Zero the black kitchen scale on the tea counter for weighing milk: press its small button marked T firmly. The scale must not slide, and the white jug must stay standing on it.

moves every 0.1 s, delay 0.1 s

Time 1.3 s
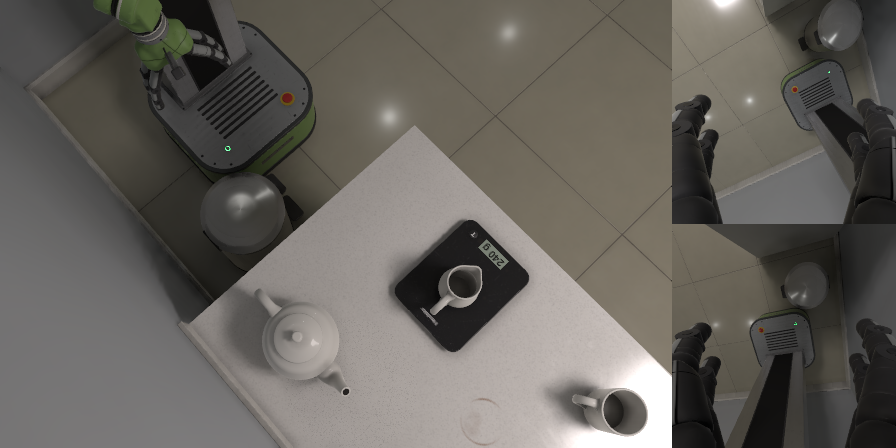C576 R426766388515599496415511448126t518426647i518574647m482574647r482426647e370735443 L495766447494599491403492476126t518574647i518426647m482426647r482574647e448734503

hold
Rt500508503i500496502m500496502r500504502
Rt500537510i500481507m500481507r500519507
Rt500569507i500458510m500458510r500542510
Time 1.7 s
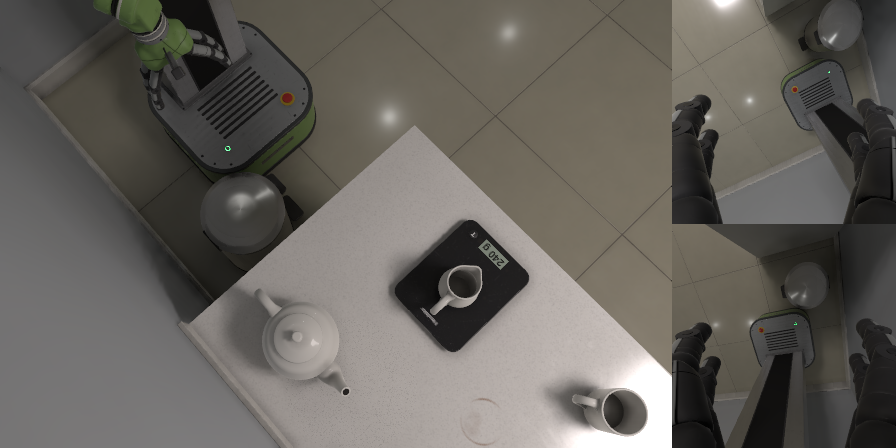C576 R426766388515599496415511448125t518431649i518572648m482572648r482428648e370735443 L495766447494599491403492476126t518574647i518426647m482426647r482574647e448734503

Rt500590489i500447507m500447507r500553507
Rt500577476i500452502m500452502r500548502
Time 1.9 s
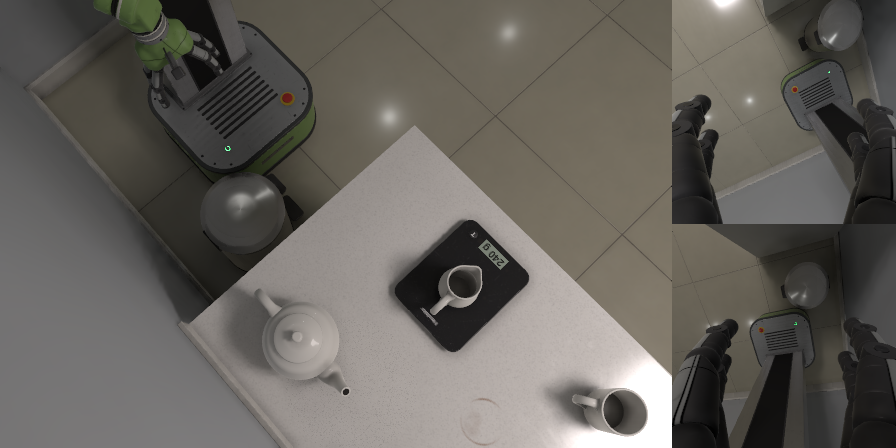C576 R426766388515599496415511448054t518477657i518548655m482548655r482452655e370735443 L495766447494599491403492476126t518574647i518426647m482426647r482574647e448734503

Rt500544479i500470499m500470499r500530499
Ri500490499m500493500r500507500
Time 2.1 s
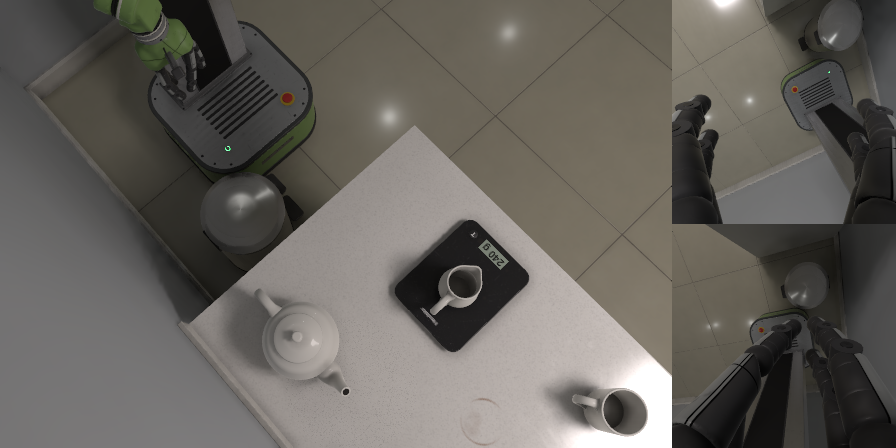C576 R426766388515599496415511448000t518521645i518529658m482518657r482482657e370735443 L495766447494599491403492476126t518574647i518426647m482426647r482574647e448734503

Rt499515489i500480498m500498499r500502499
Rt495504496i500471488m500495492r500505492
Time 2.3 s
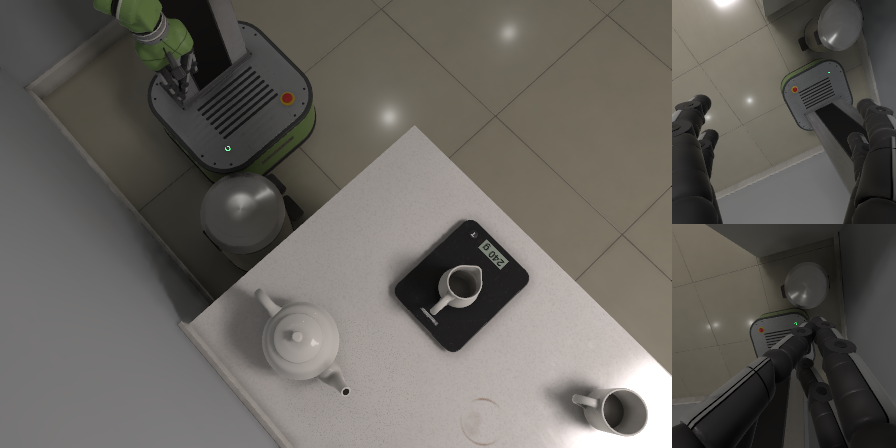C576 R426766388515599496415511448000t518523644i518533658m482513656r482487656e370735443 L495766447494599491403492476126t518574647i518426647m482426647r482574647e448734503

Rt488488502i500474474m500489474r500511474
Rt485482501i500482457m500498459r500502459
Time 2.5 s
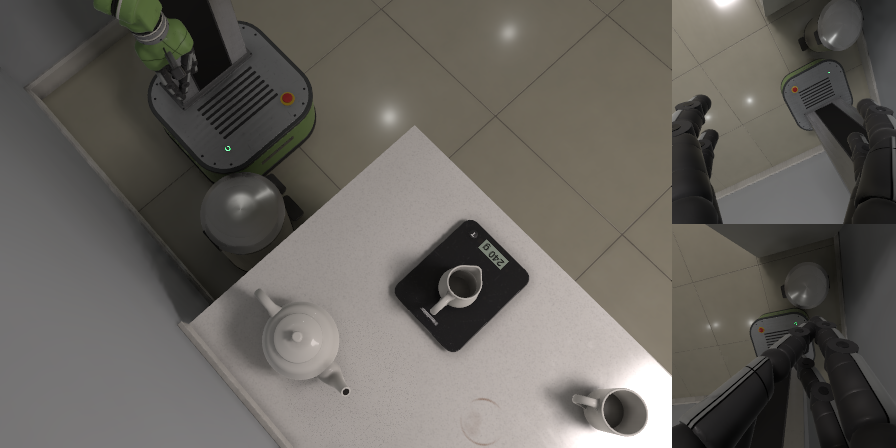C576 R426766388515599496415511448000t516520645i518527655m482507652r482493652e370735443 L495766447494599491403492476126t518574647i518426647m482426647r482574647e448734503

Rt487479501i500487458m500503463r500497463
Rt496490500m500505475r500495475
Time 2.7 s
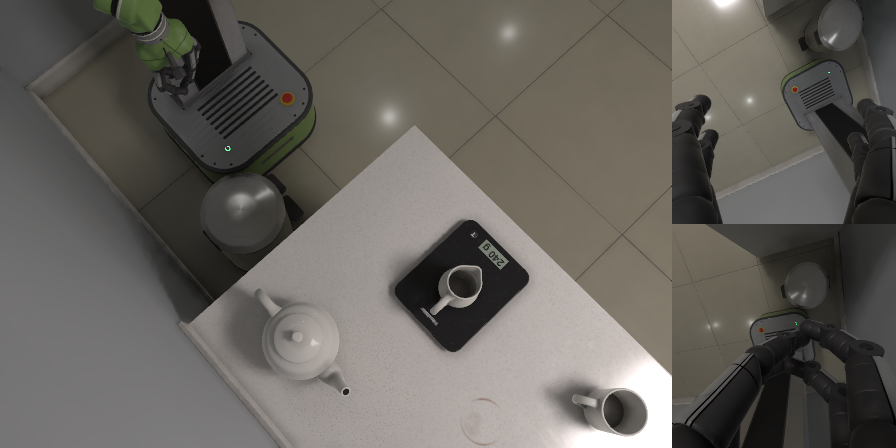C576 R426766388515599496415511448000t503505646i518510620m482507620r482493620e370735443 L495766447494599491403492476126t518574647i518426647m482426647r482574647e448734503

Rt497493500i500504490m500502491r500498491
Ri500502497m500503497r500497497
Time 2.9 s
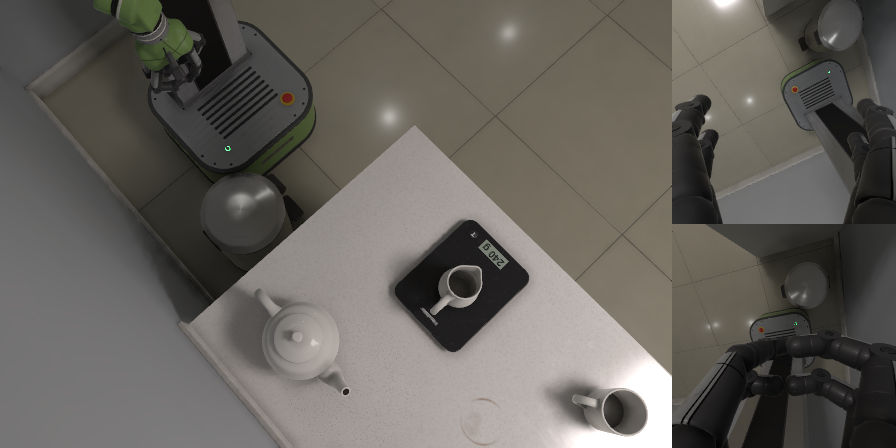C576 R426766388515599496415511448000t502501646i518512611m482510610r482490610e370735443 L495766447494599491403492476126t518574647i518426647m482426647r482574647e448734503

Rt498498500i500500498m500502498r500498498
R505497498498499498500t500501500
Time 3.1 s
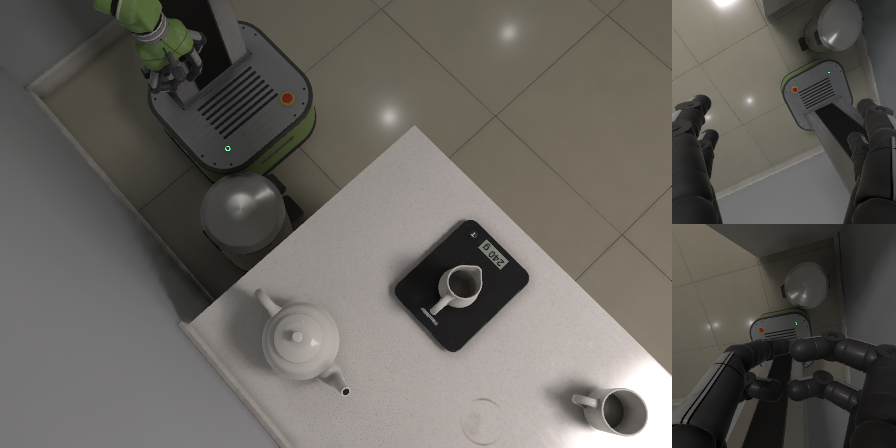C576 R426766388515599496415511448000t500498646i518513610m482511610r482489610e370735443 L495766447494599491403492476126t518574647i518426647m482426647r482574647e448734503

R513492494496498496500t500501500
R524484489492496492500t500500501
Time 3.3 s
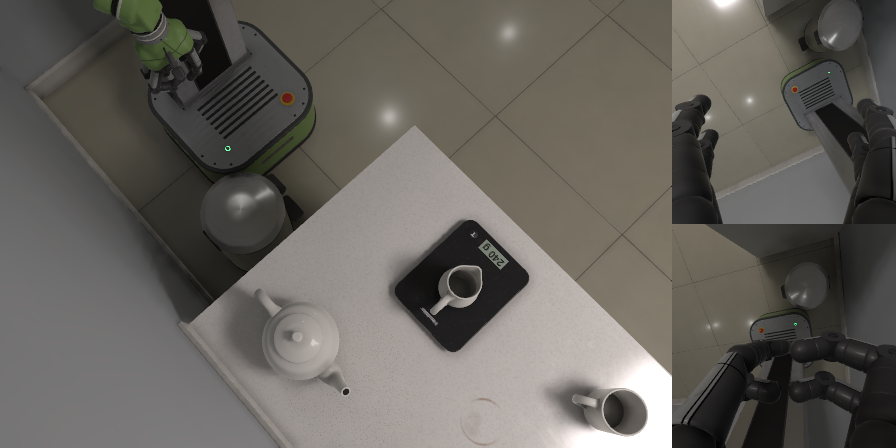C576 R428765388517598495416511447000t500499646i518512609m482511609r482489609e371736442 L495766447494599491403492476126t518574647i518426647m482426647r482574647e449734503

R534478483489494489500t500501500i500499499
R541475480486493488500t500501501
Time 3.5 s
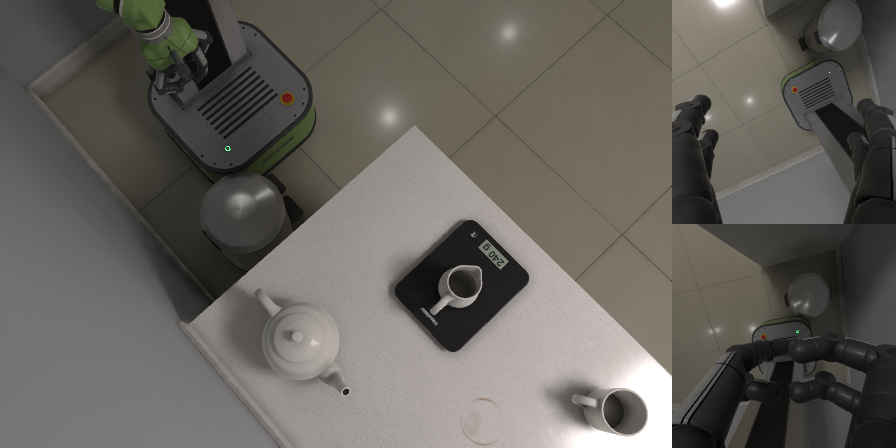C576 R435760383525596487419513443000t500499646i518512609m482511609r482489609e373738439 L495766447494599491403492476126t518574647i518426647m482426647r482574647e449734503

R544474479486493488500
R546473478485493488500
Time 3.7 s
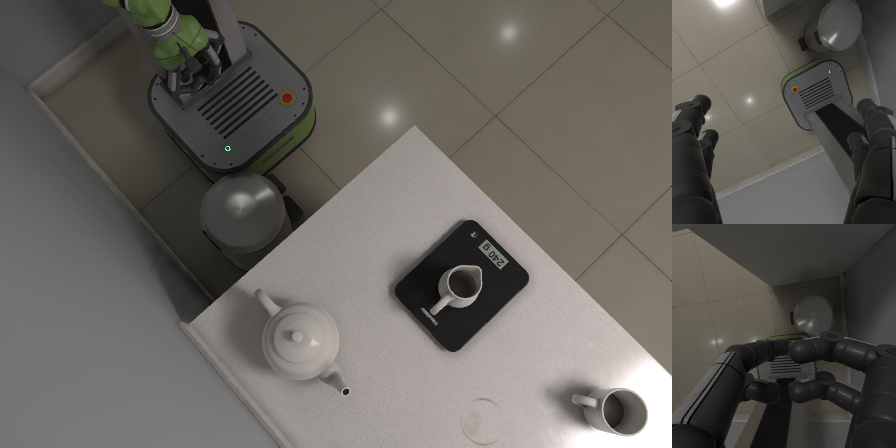C576 R445755379533592479423514437000t500500647i518511608m482511609r482489609e377740435 L495766447495599491403492476126t518574647i518426647m482426647r482574647e449734503

R546473478485493488500
R546474478486493489500 L499499501
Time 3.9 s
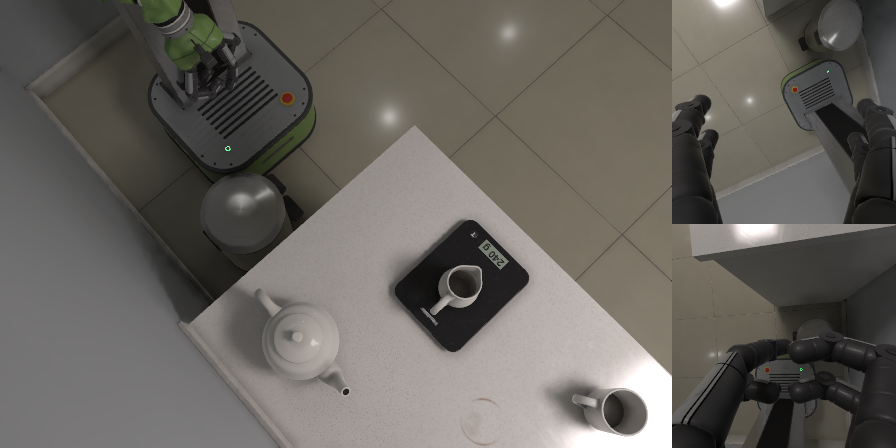C576 R452751375539588474426513434000t500500647i518511608m482511609r482489609e382742430 L495766447495599491403492476126t518574647i518426647m482426647r482574647e449734503

R546475478486493491500
R547475477486493492500
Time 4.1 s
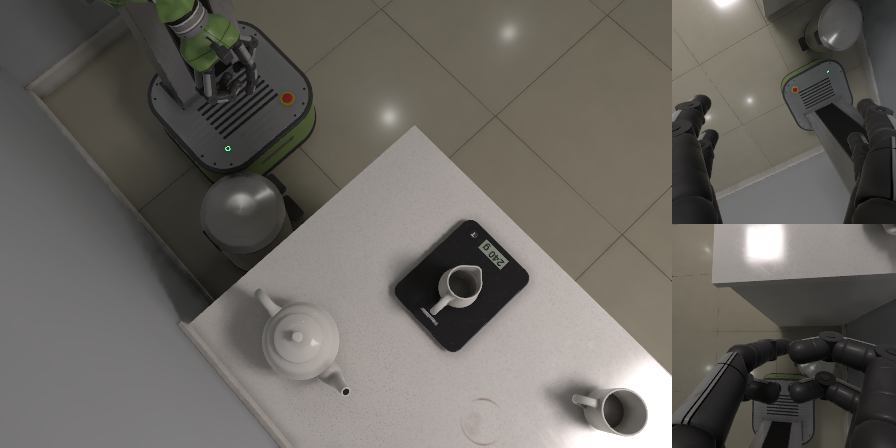C576 R464745369548581466432510428000t500500647i518511608m482511609r482489609e388743426 L495766447495599491403492476126t518574647i518426647m482426647r482574647e448734503

R547475477486493492500
R547476477487494493500
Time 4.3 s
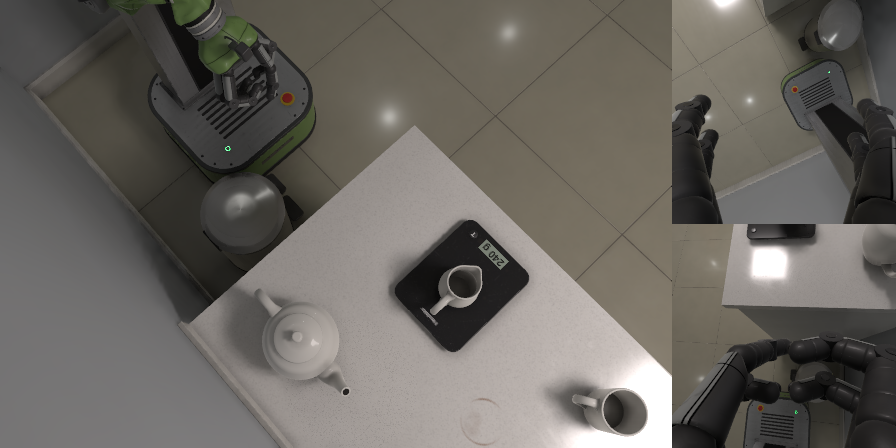C576 R472741365552577463435507425000t500500647i518511608m482511609r482489609e394742422 L495766447495599491403492476126t518574647i518426647m482426647r482574647e448734503

R547477477487494494500
R547477477487494495500
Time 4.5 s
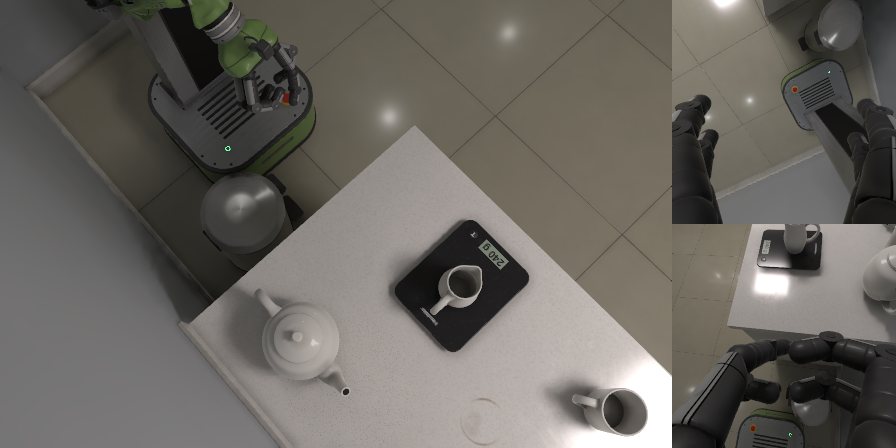C576 R482736360556571458438503421000t500500647i518511608m482511609r482489609e400741418 L495766447495599491403492476126t518574647i518426647m482426647r482574647e448734503

R547478477488494496500
R548478477488494497500 L499500501
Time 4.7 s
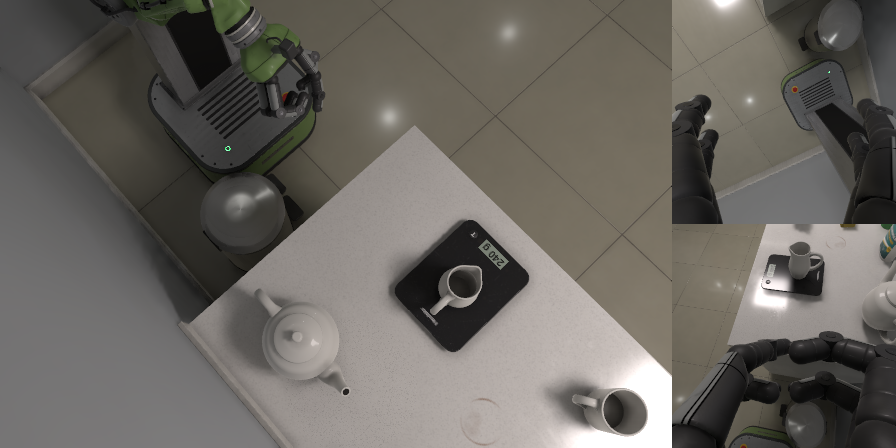C576 R494730354561565455442497418000t500500647i518511608m482511609r482489609e407739414 L495766447495599491403492476126t518574647i518426647m482426647r482574647e448734503

R548479476488495498500
R548480476489495499500
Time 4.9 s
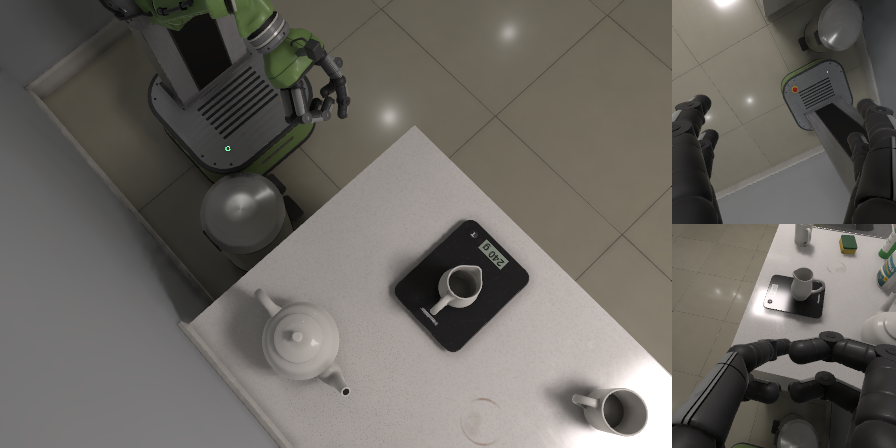C576 R502727350563562453445492417000t500500647i518511608m482511609r482489609e414736411 L495766447495599491403492476126t518574647i518426647m482426647r482574647e448734503

R549481476490495499500
R549482476490495500500
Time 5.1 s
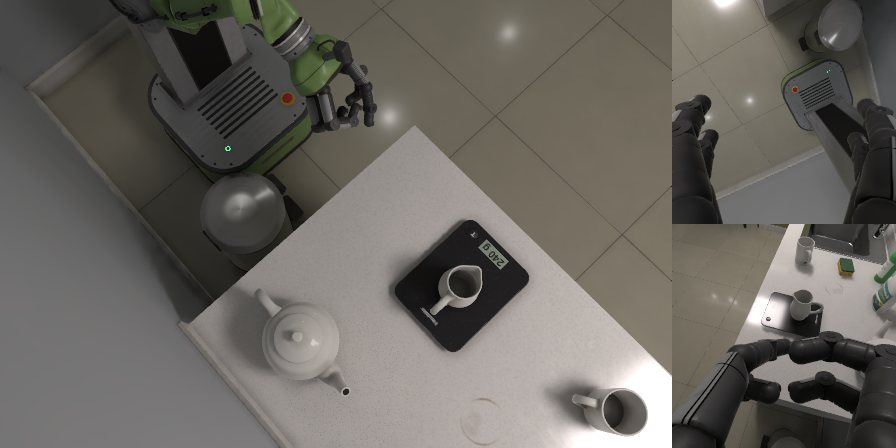C576 R515722343565558450448485416000t500500647i518511608m482511609r482489609e421731407 L495766447495599491403492476126t518574647i518426647m482426647r482574647e448734503

R548483476491495501500
R546484477492495501500
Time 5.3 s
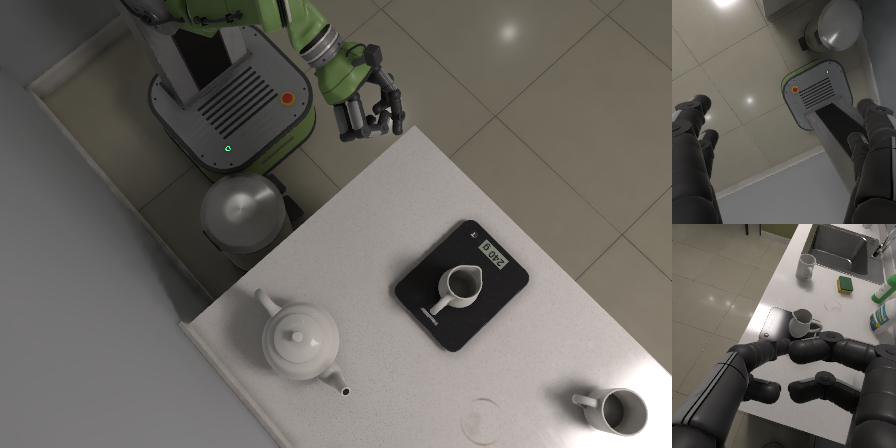C576 R523719340565556449451480415000t500500647i518511608m482511609r482489609e429726403 L495766447495599491403492476126t518574647i518426647m482426647r482574647e448734503

R542486478493495502500
R534489482494496502500
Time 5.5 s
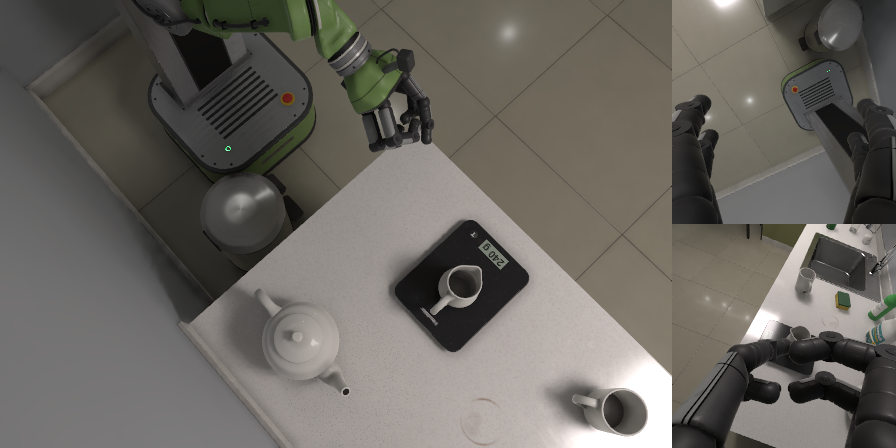C576 R535716334566554449455474415000t500500647i518511608m482511609r482489609e435719400 L495766447495599491403492476126t518574647i518426647m482426647r482574647e448734503

R526491487495497501500
R515495493
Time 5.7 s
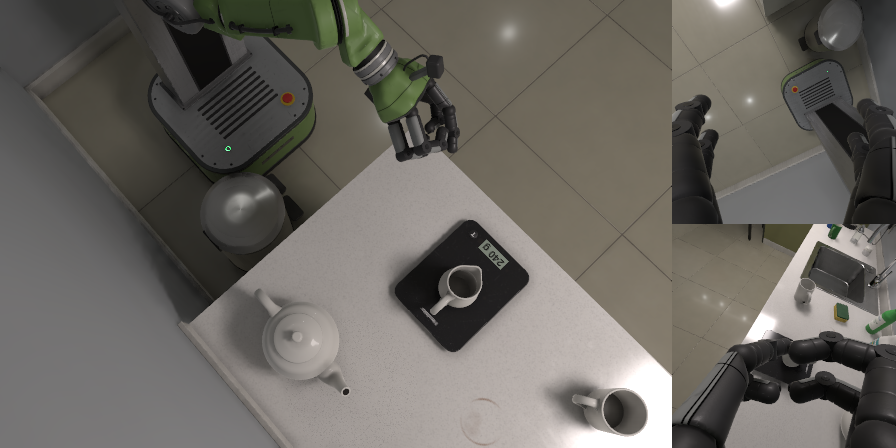C576 R540714331567554448457471414000t500500647i518511608m482511609r482489609e439714398 L495766447494599491403492476126t518574647i518426647m482426647r482574647e448734503

R505498497
hold
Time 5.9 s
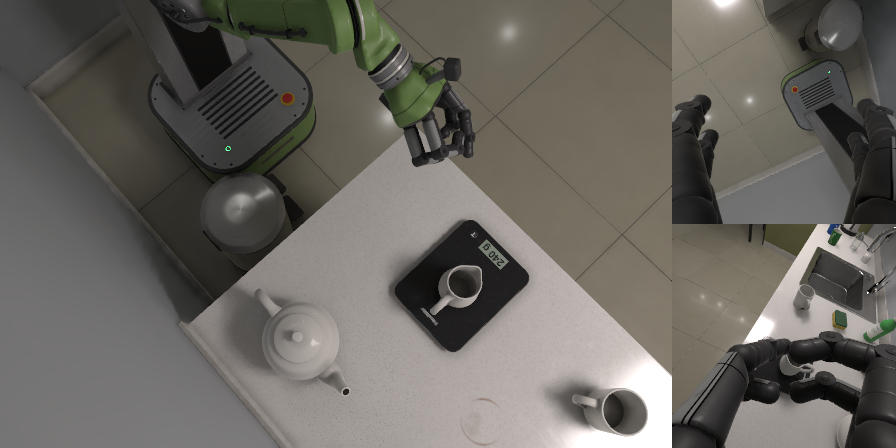C576 R543713330567553448458470415000t500500647i518511608m482511609r482489609e440713397 L495766447494599491403492476126t518574647i518426647m482426647r482574647e448734503

hold
hold
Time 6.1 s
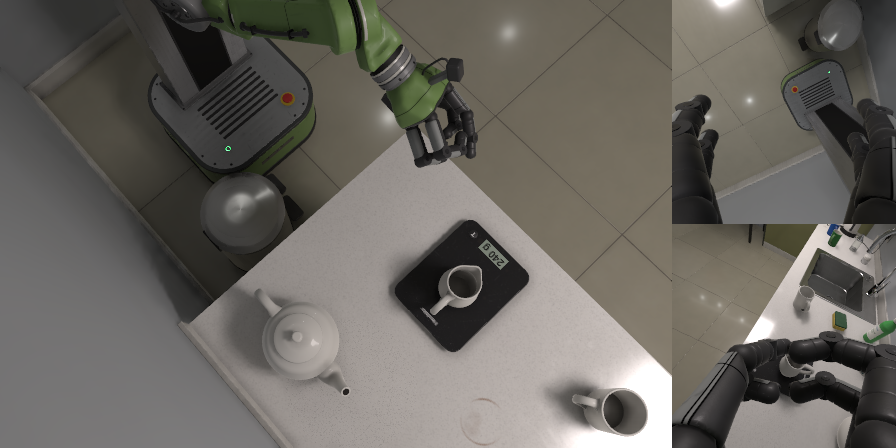C576 R543713330567553448458470415000t500500647i518511608m482511609r482489609e440713397 L495766447494599491403492476126t518574647i518426647m482426647r482574647e448734503

hold
hold
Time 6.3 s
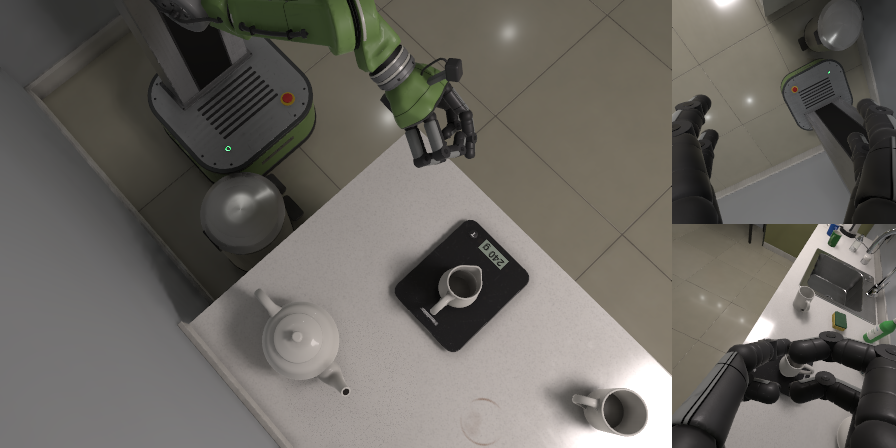C576 R543714330567553448457470415000t500500647i518511608m482511609r482489609e440713397 L495766447494599491403492476126t518574647i518426647m482426647r482574647e448734503

R498499500
hold
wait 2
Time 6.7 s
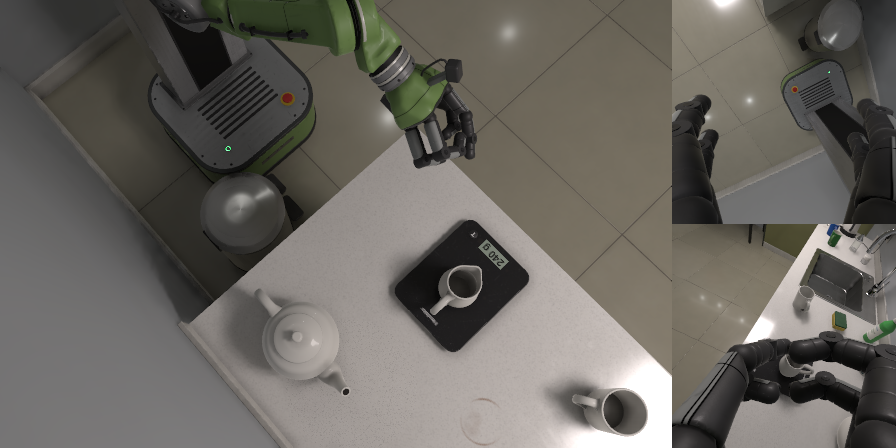C576 R542713330567553448457470415000t500500647i518511608m482511609r482489609e440713397 L495766447494599491403492476126t518574647i518426647m482426647r482574647e448734503

R498500501 L499500501
R498503501e501503499 L499503500e501504499
R498508501e501508499 L499508500e501509499
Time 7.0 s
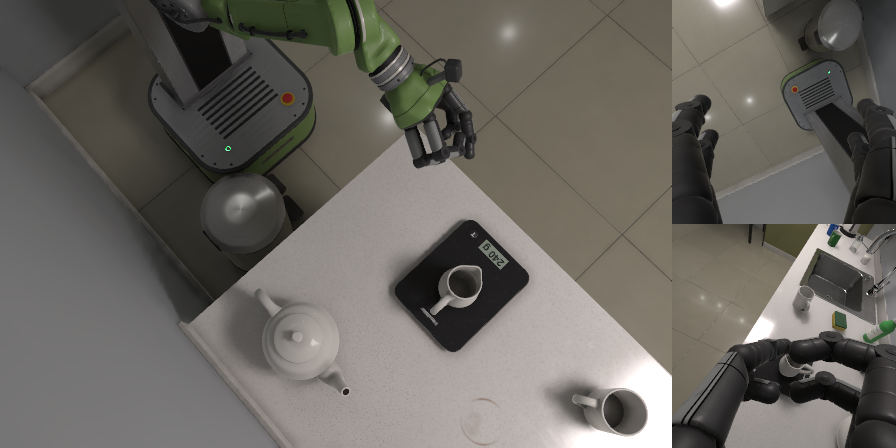C576 R542714330567553448457470415000t500500647i518511608m482511609r482489609e440714397 L495766447494599491403492476126t518574647i518426647m482426647r482574647e448734503

R499513500e501512499 L499513500e501514499
R499516500e501516499 L499517501e501517499
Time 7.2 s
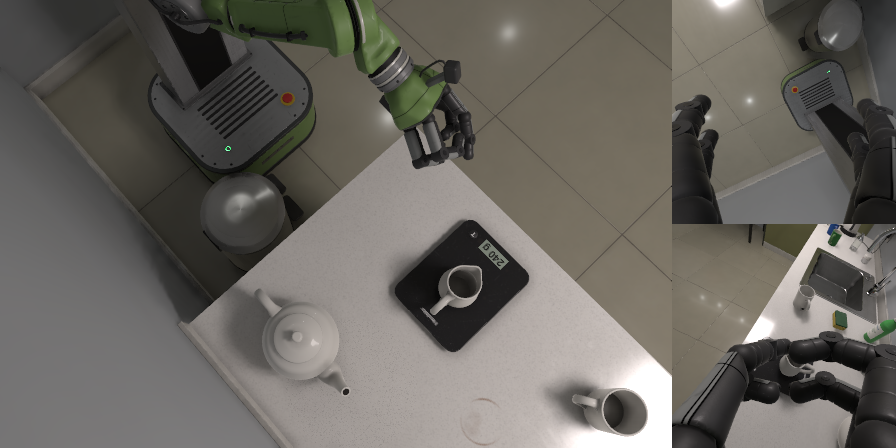C576 R542717330567553448458470415000t500500647i518511608m482511609r482489609e440716397 L495769447494599491403492476126t518574647i518426647m482426647r482574647e448737503

R499519500e501519499 L499520501e500521500
R498524501e500523500 L498524501e500524500
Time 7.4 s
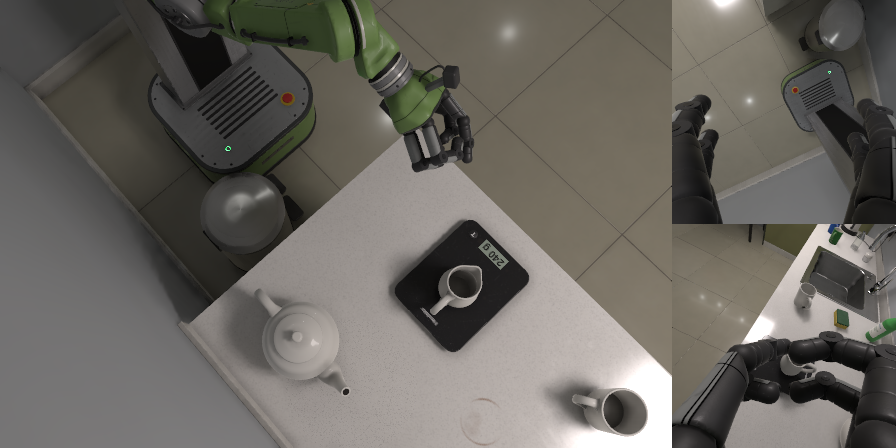C576 R542721329567553448457470415000t500500647i518511608m482511609r482489609e440720397 L495774447494599491403492476126t518574647i518426647m482426647r482574647e448741503

R498527501e500525500 L498527500e501527499
R498526501e500525500 L498526500e501527499
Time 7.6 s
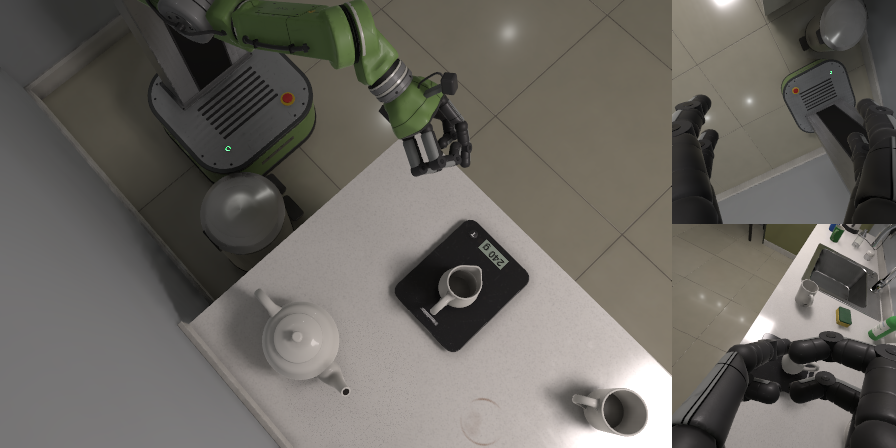C576 R542725330567553448457470415000t500500647i518511608m482511609r482489609e439726398 L495778447494599491403492476126t518574647i518426647m482426647r482574647e448747503

R499523500e501523499 L499524500e501525499
R499523500e501523499 L499524501e501524499
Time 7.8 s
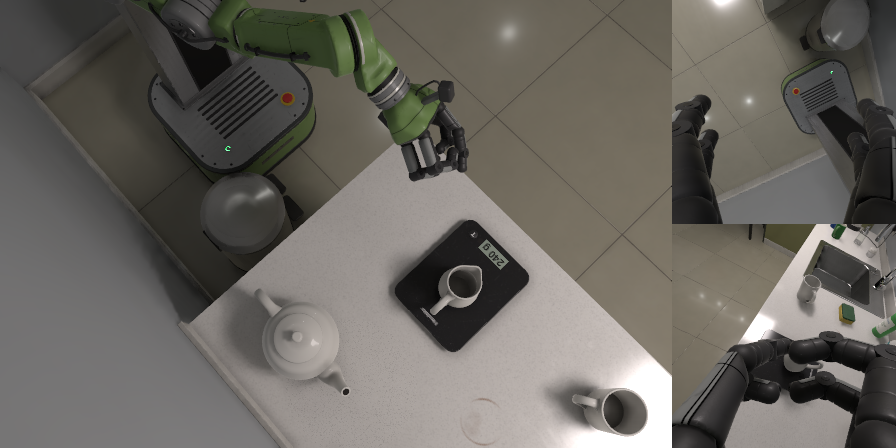C576 R542731330567553448457470415000t500500647i518511608m482511609r482489609e439731398 L495783447494599491403492476126t518574647i518426647m482426647r482574647e448752503

R499523501e501523499 L499524501e501524499
R498522501e501523499 L499522500e501523499
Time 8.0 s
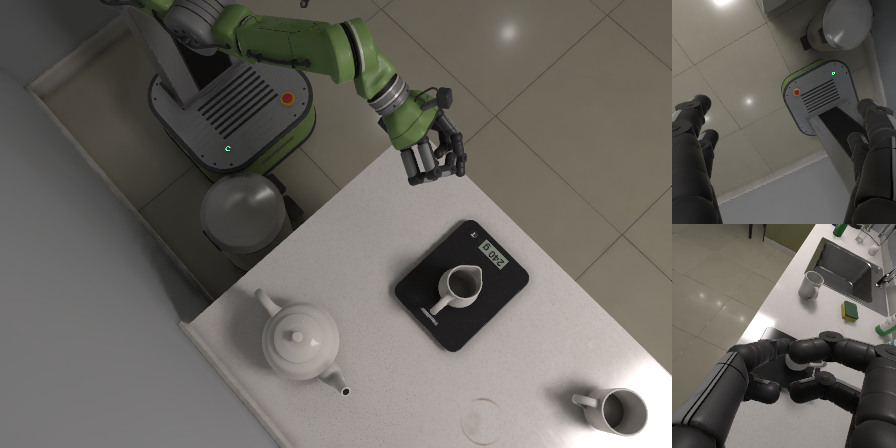C576 R542736329567553448457470415000t500500647i518511608m482511609r482489609e439736398 L495788447494599491403492476126t518574647i518426647m482426647r482574647e448757503

R498522501e501522499 L499522500e501523499
R498523500e501522499 L499523500e501523499
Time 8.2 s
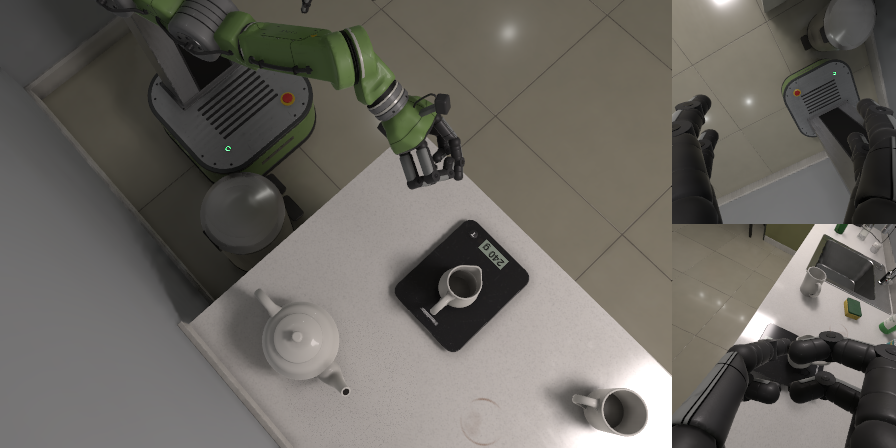C576 R542742330567553448457470415000t500500647i518511608m482511609r482489609e439741398 L495794447494599491403492476126t518574647i518426647m482426647r482574647e448762503

R499521500e501521499 L499521501e501522499
R499522500e501522499 L499522501e501523499
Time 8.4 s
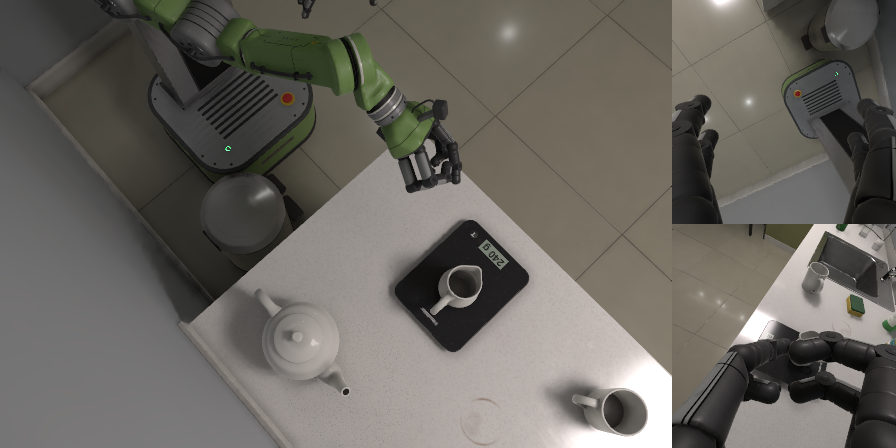C576 R542745330567553448457470415000t500500647i518511608m482511609r482489609e439745398 L495798447494599491403492476126t518574647i518426647m482426647r482574647e448766503

R499522501e501523500 L499523500e501524499
R498524501e501524500 L499524500e501524499
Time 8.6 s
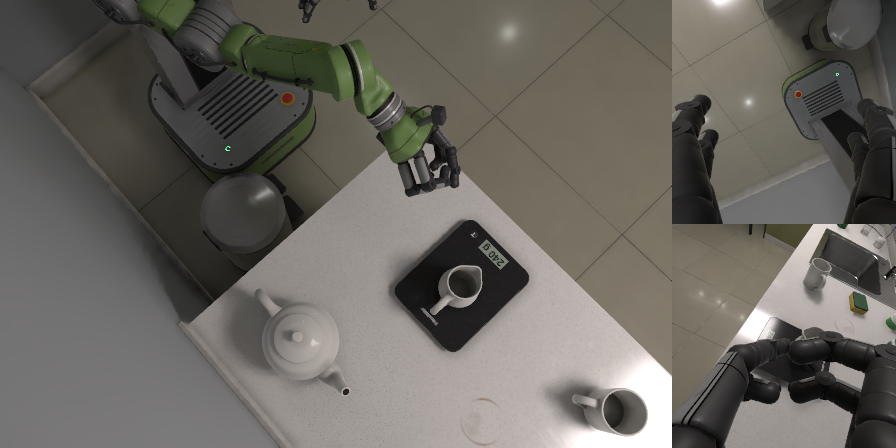C576 R542751330567553448457470415000t500500647i518511608m482511609r482489609e439750398 L495804447494599491403492476126t518574647i518426647m482426647r482574647e448771503

R498521501e501522499 L499522500e501522499
R498520500e501521499 L499520501e500521500
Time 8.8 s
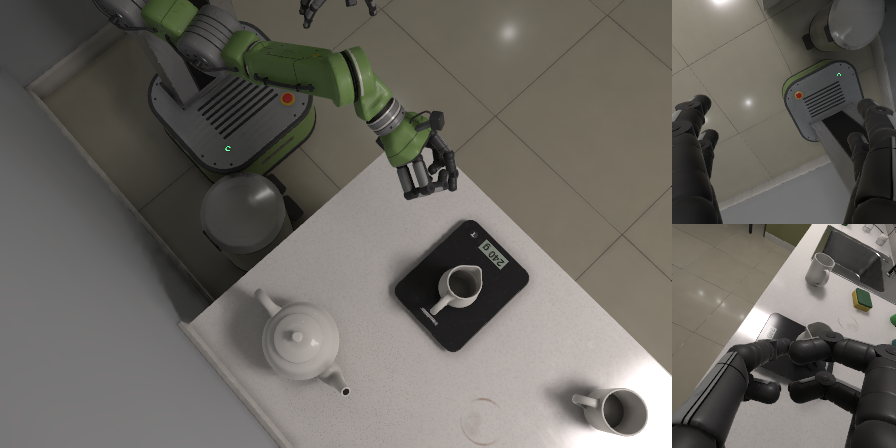C576 R542755330567553448457470415000t500500647i518511608m482511609r482489609e439755398 L495807447494599491403492476126t518574647i518426647m482426647r482574647e448776503

R499521500e501520499 L499521501e501522499
R499520500e501520499 L499520500e501522499
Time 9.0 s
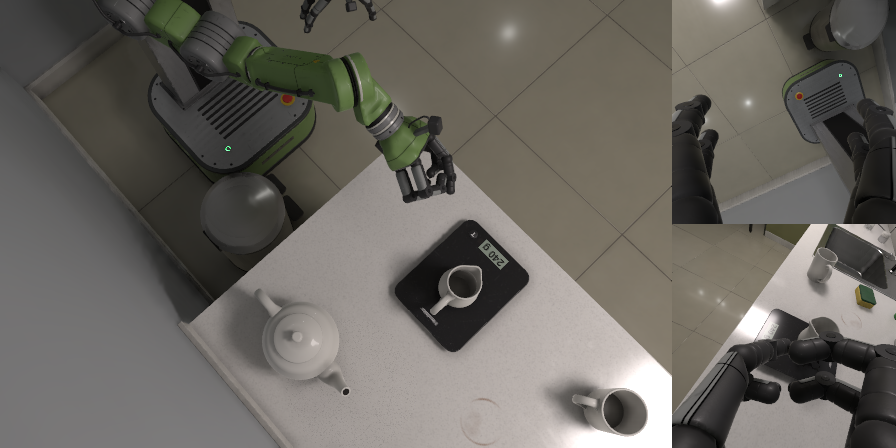C576 R542759330567553448457470415000t500500647i518511608m482511609r482489609e439759398 L495812447494599491403492476126t518574647i518426647m482426647r482574647e448780503

R499521501e501521500 L499521500e501522499
R499521501e501521500 L499521500e500522500
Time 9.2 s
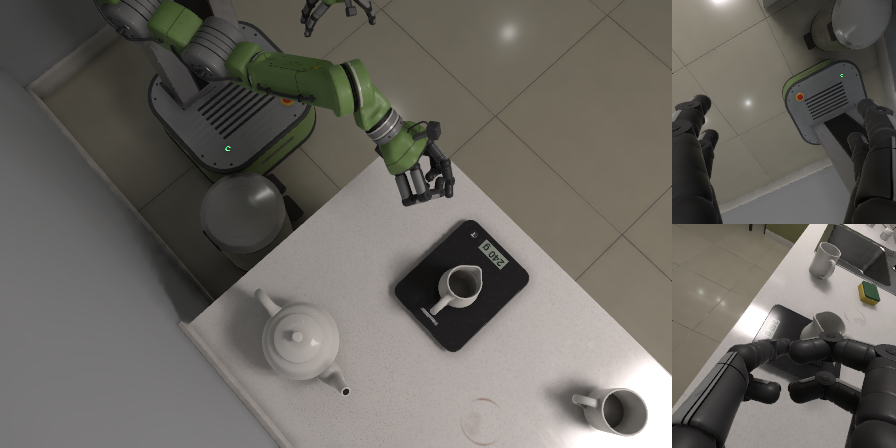C576 R542763329567553448457470415000t500500647i518511608m482511609r482489609e439764398 L495816447494599491403492476126t518574647i518426647m482426647r482574647e448785503

R499522501e501521500 L499522501e500522500
R499519501e501520499 L499520500e501521500
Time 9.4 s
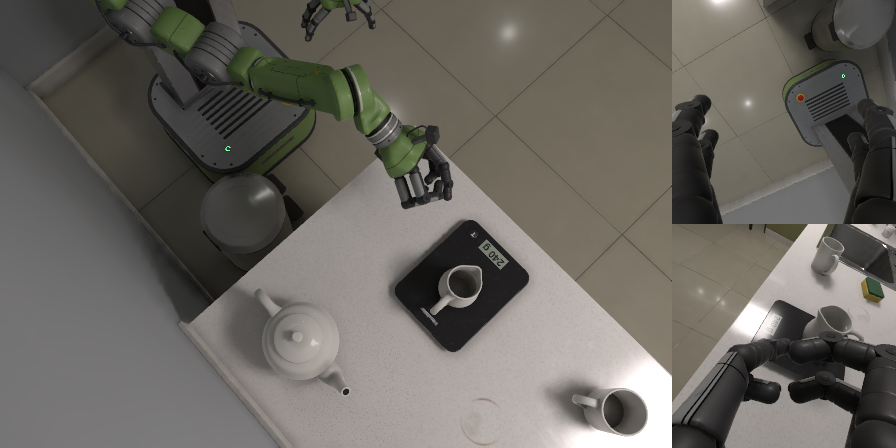C576 R542769330567553448457470415000t500500647i518511608m482511609r482489609e439768398 L495822447494599491403492476126t518574647i518426647m482426647r482574647e448789503

R498519500e501520499 L499520500e501521499
R498519500e501520499 L499520500e501521499
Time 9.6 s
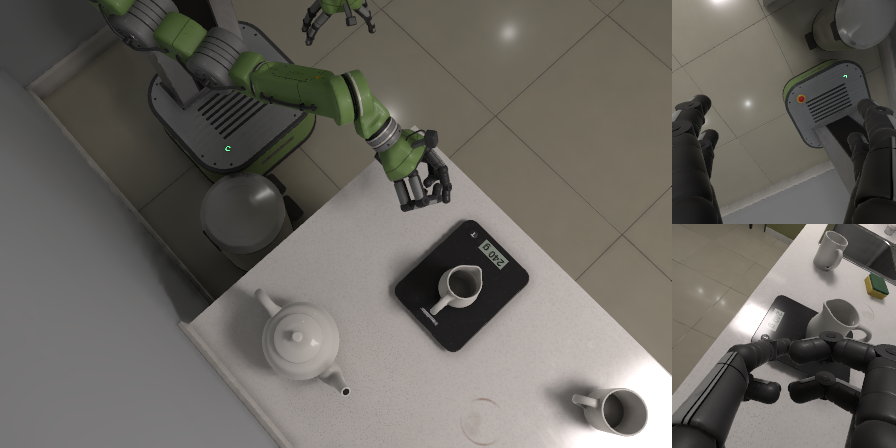C576 R542773330567553448457470415000t500500647i518511608m482511609r482489609e439772398 L495826447494599491403492476126t518574647i518426647m482426647r482574647e448793503

R498520500e501520499 L499520501e500521500
R499520501e501520500 L499520501e500521500
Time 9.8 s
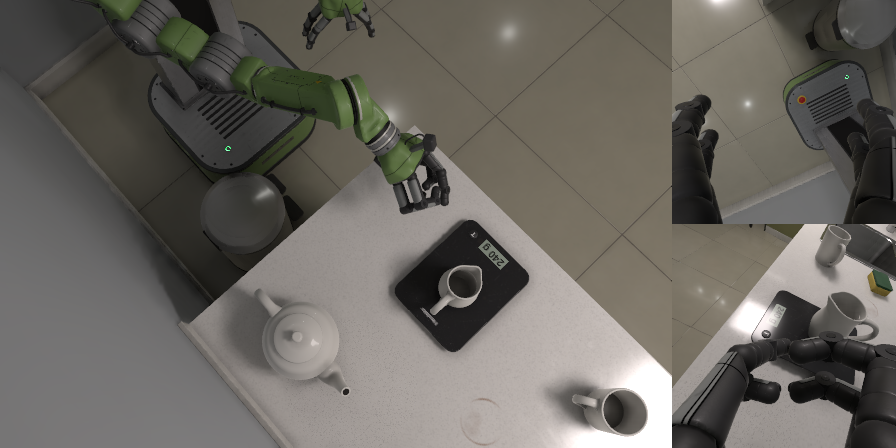C576 R542777330567553448457470415000t500500647i518511608m482511609r482489609e439777398 L495829447494599491403492476126t518574647i518426647m482426647r482574647e448798503

R499519501e501519499 L499519501e500520500
R499519501e501519499 L499519500e501519499
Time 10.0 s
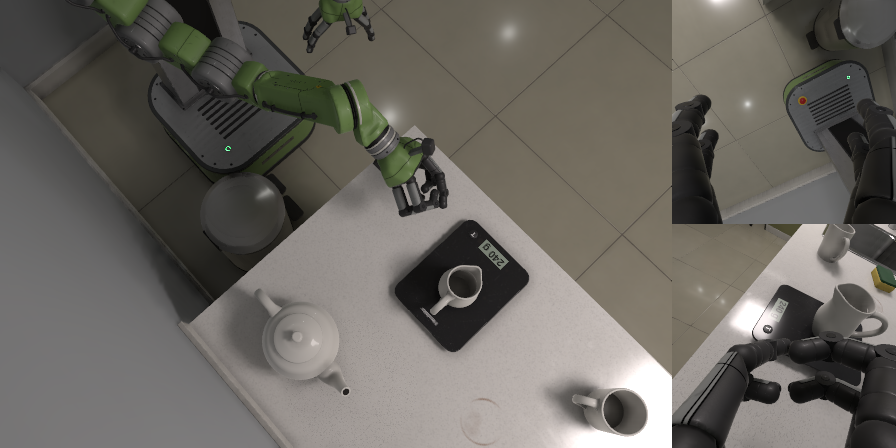C576 R542782330567553448457470415000t500500647i518511608m482511609r482489609e439781398 L495834447494599491403492476126t518574647i518426647m482426647r482574647e448802503

R499517500e501518499 L499517500e501518499
R499514500e502516499 L499514500e501516499
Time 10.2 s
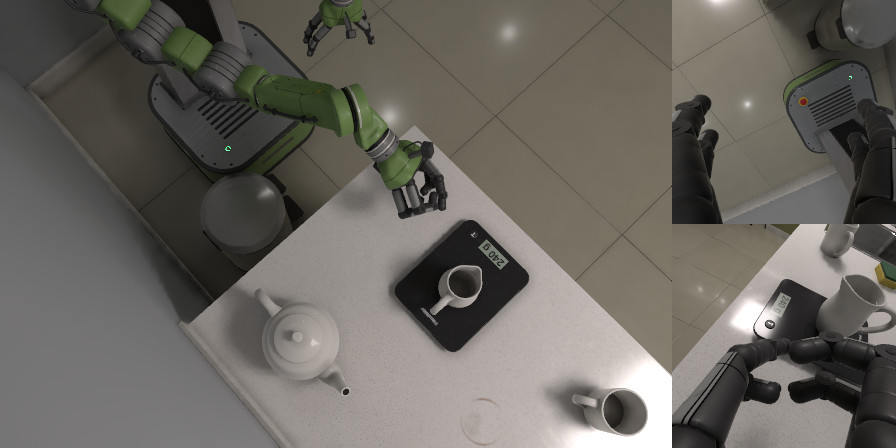C576 R542785330567553448458470415000t500500647i518511608m482511609r482489609e439785398 L495838447494599491403492476126t518574647i518426647m482426647r482574647e448806503

R499508500e502512498 L499509500e501511499
R498504501e502507499 L499505501e501506499
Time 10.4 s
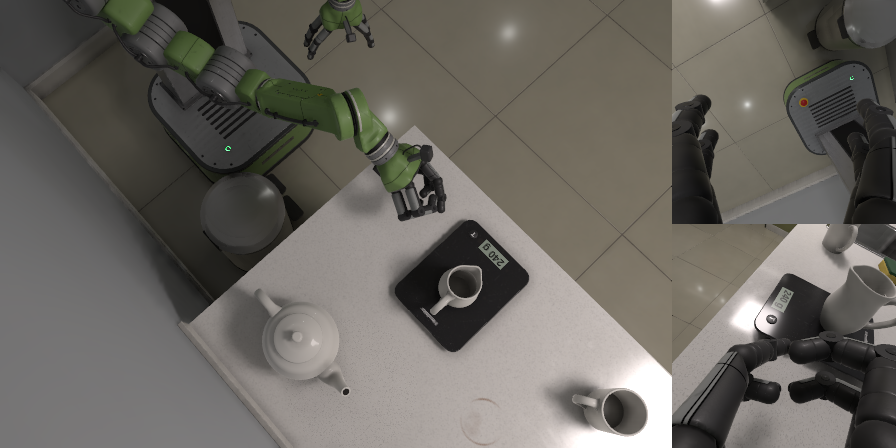C576 R542788330567553448457470415000t500500647i518511608m482511609r482489609e440788397 L495840447494599491403492476126t518574647i518426647m482426647r482574647e448808503

Le500502500
Re501500499 Le501501499
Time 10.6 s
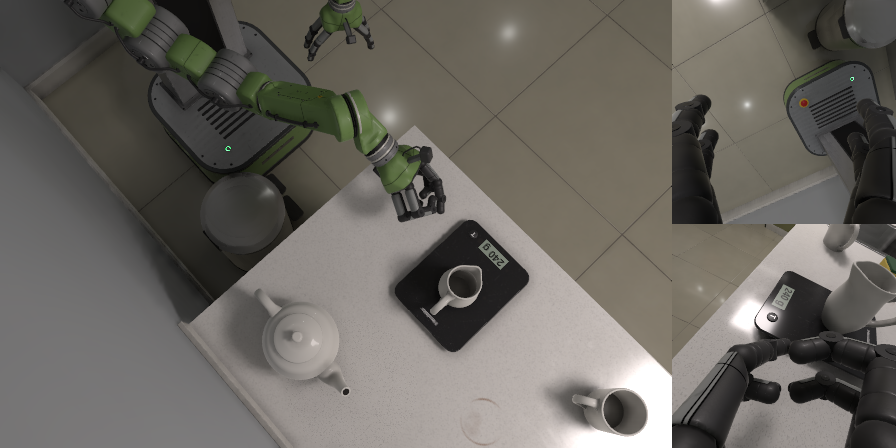C576 R542788330567553448457470415000t500500647i518511608m482511609r482489609e440788397 L495841447494599491403492476126t518574647i518426647m482426647r482574647e448809503

hold
hold
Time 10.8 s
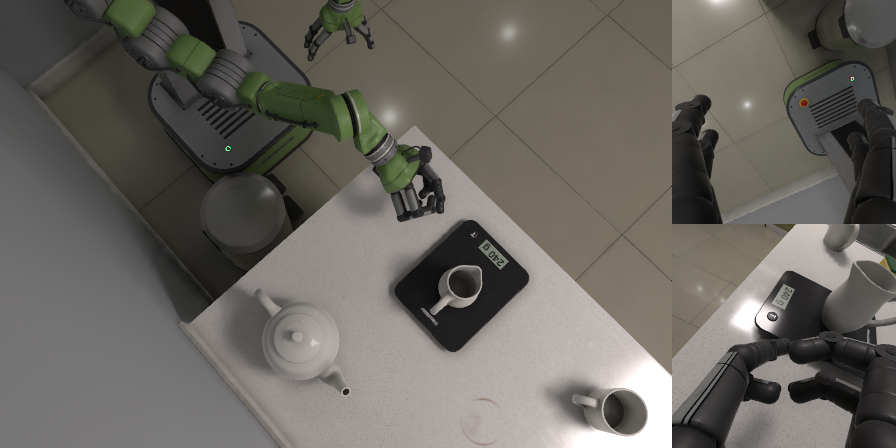C576 R542788330567553448457470415000t500500647i518511608m482511609r482489609e440788397 L495841447494599491403492476126t518574647i518426647m482426647r482574647e448809503

L499500500
R505502497
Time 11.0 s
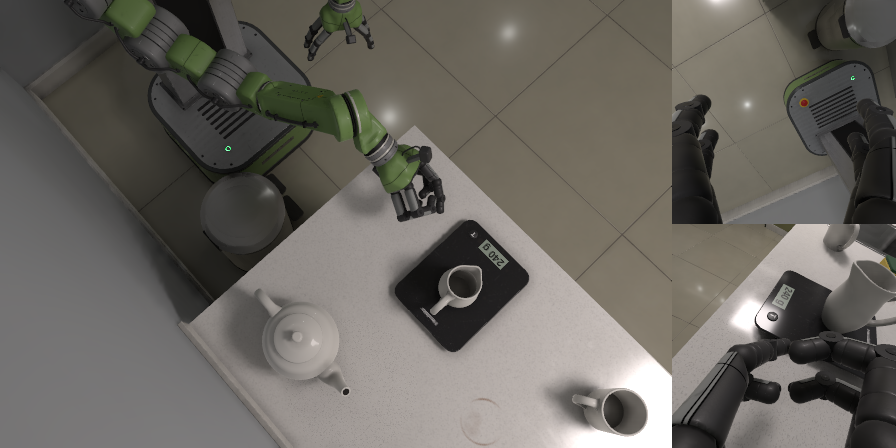C576 R542788330567553448457470415000t500500647i518511608m482511609r482489609e440788397 L495841447494599491403492476126t518574647i518426647m482426647r482574647e448809503

R515505493 L499500500
R526510488
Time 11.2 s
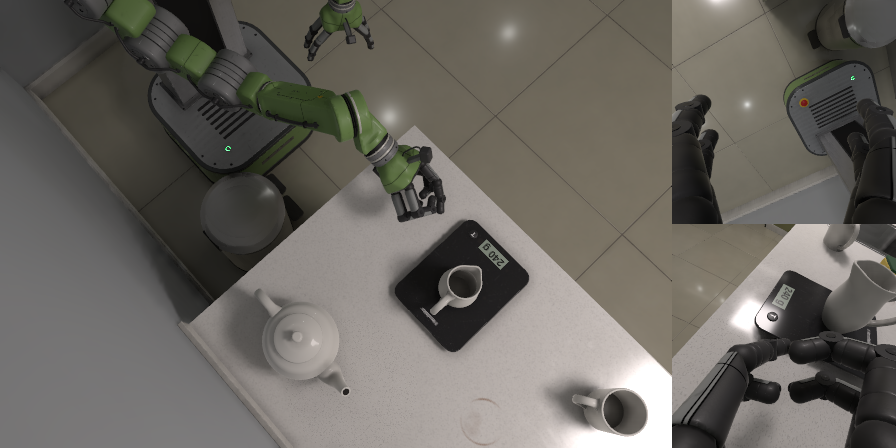C576 R545789328567553448457470415000t500500647i518511608m482511609r482489609e442786396 L495841447494599491403492476126t518574647i518426647m482426647r482574647e448809503

R534515484
R533519484
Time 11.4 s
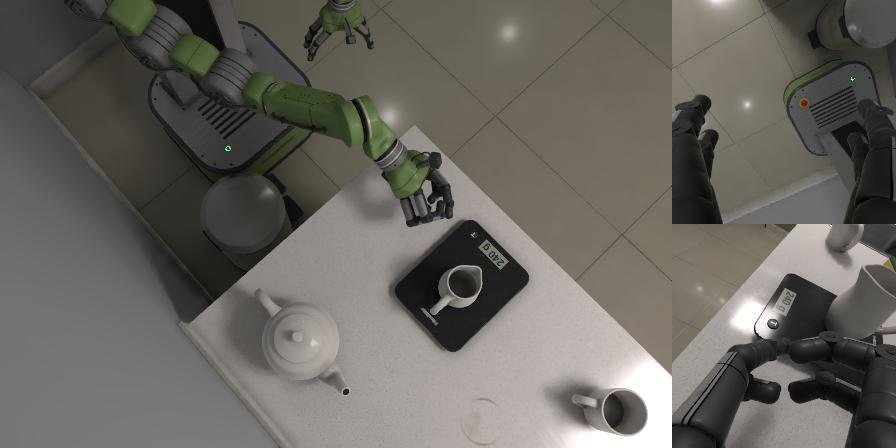C576 R550792326567553448457470415000t500500647i518511608m482511609r482489609e446781394 L495841447494599491403492476126t518574647i518426647m482426647r482574647e448809503

R525521488
R514519494
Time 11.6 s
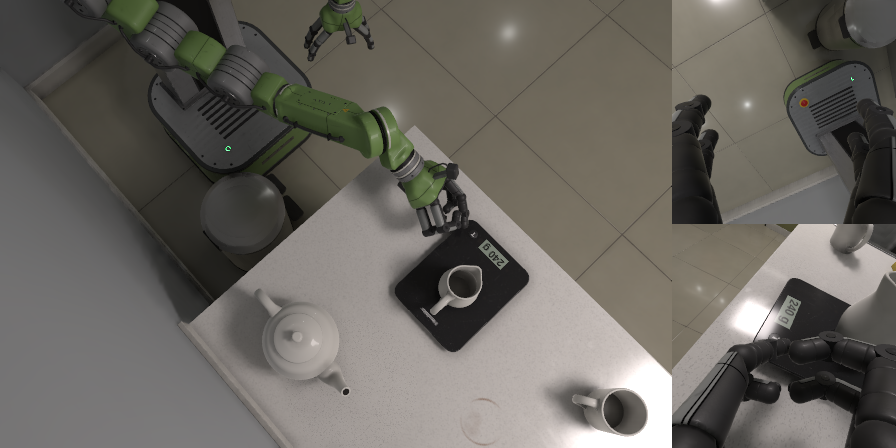C576 R558797322567553448457470415000t500500647i518511608m482511609r482489609e449774393 L495841447494599491403492476126t518574647i518426647m482426647r482574647e448809503

R505513498
R500509500
